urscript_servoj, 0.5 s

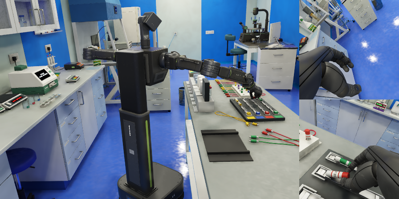R joints 92 106 -112 92 77 -27 53, 396 -625 54, 32 27 -91, 64 -77 0, 3, tips 13 28 104, 13 50 105, 5 37 54, -9 35 48, -18 34 44. L joints 78 126 -87 133 56 -62 66, 280 531 135, 0 1 -100, -67 -74 0, 36, tips 13 -15 105, 20 -64 105, 6 -64 105, -8 -34 55, -18 -33 50. Torso joints 745. Base. Camera -1220 -1184 614, 69 64 -32, 66 -75 -6
servoj([1.6067, 1.8579, -1.9614, 1.6128, 1.3457, -0.4669, 0.9281]) # right
rq_move(246) # right
set_thumb([0.013, 0.028, 0.104]) # right
set_index([0.013, 0.050, 0.105]) # right
set_middle([0.005, 0.037, 0.054]) # right
set_ring([-0.009, 0.035, 0.048]) # right
set_little([-0.018, 0.034, 0.044]) # right
servoj([1.3668, 2.1983, -1.5175, 2.3237, 0.9858, -1.0834, 1.1546]) # left
rq_move(141) # left
set_thumb([0.013, -0.015, 0.105]) # left
set_index([0.020, -0.064, 0.105]) # left
set_middle([0.006, -0.064, 0.105]) # left
set_ring([-0.008, -0.034, 0.055]) # left
set_little([-0.018, -0.033, 0.050]) # left
set_torso([0.745])
set_base([0.000, 0.000, 0.0000])

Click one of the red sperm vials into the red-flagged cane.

servoj([1.5913, 1.8375, -2.0012, 1.5953, 1.3269, -0.4149, 0.9586]) # right
rq_move(255) # right
set_thumb([0.013, 0.035, 0.102]) # right
set_index([0.014, 0.044, 0.103]) # right
set_middle([0.005, 0.037, 0.055]) # right
set_little([-0.018, 0.034, 0.045]) # right
set_base([0.000, 0.000, -0.0001])
